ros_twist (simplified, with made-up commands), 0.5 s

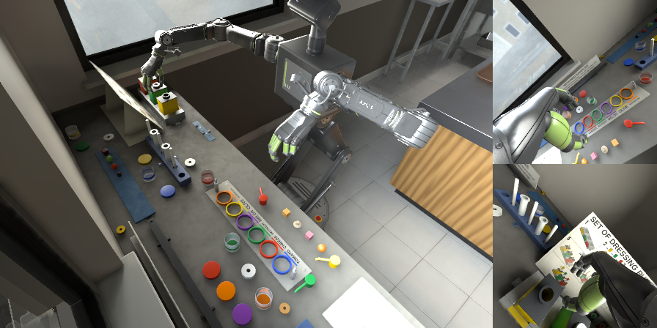R 545 -476 178, 4 -2 -100, 94 35 3, 47, tips 15 15 124, 23 78 125, 6 78 125, -10 40 66, -21 39 59. L 425 327 348, -1 0 -100, -100 0 1, 58, tips 15 -11 124, 24 -83 125, 7 -83 125, -10 -40 66, -22 -39 60. Base. Camera 872 785 962, -38 -57 -73, -83 55 1

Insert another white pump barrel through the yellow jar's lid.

right_twist: {linear: {x: 0.066, y: 0.221, z: 0.007}, angular: {x: -0.01, y: 0.04, z: 0.27}}
right_gripper: {position: 0.047}
right_thumb: {thumb_x: 0.000, thumb_y: 0.000, thumb_z: 0.000}
right_index: {index_x: 0.000, index_y: 0.000, index_z: 0.000}
right_middle: {middle_x: 0.000, middle_y: 0.000, middle_z: 0.000}
right_ring: {ring_x: 0.000, ring_y: 0.000, ring_z: 0.000}
right_little: {little_x: 0.000, little_y: 0.000, little_z: 0.000}
left_twist: {linear: {x: 0.000, y: 0.001, z: 0.000}, angular: {x: 0.00, y: 0.00, z: 0.00}}
left_gripper: {position: 0.058}
left_thumb: {thumb_x: 0.000, thumb_y: 0.000, thumb_z: 0.000}
left_index: {index_x: 0.000, index_y: 0.000, index_z: 0.000}
left_middle: {middle_x: 0.000, middle_y: 0.000, middle_z: 0.000}
left_ring: {ring_x: 0.000, ring_y: 0.000, ring_z: 0.000}
left_little: {little_x: 0.000, little_y: 0.000, little_z: 0.000}
cmd_vel: {linear: {x: 0.000, y: 0.000}, angular: {z: 0.000}}
